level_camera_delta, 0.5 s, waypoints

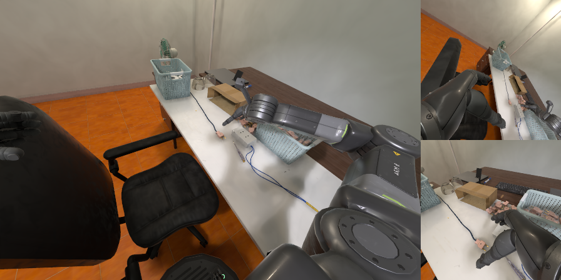R 129 357 506, -48 80 36, 62 2 78, 96, tips 15 -12 123, 21 106 124, 4 106 125, -13 107 122, -28 104 102. L -278 169 159, 78 31 54, 60 -16 -78, 96, tips 15 12 123, 21 -106 124, 4 -106 125, -13 -107 122, -28 -104 102. Camera 514, 6 70 71, 100 -9 0

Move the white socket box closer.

R549529504499511495500 L500500500500500500500
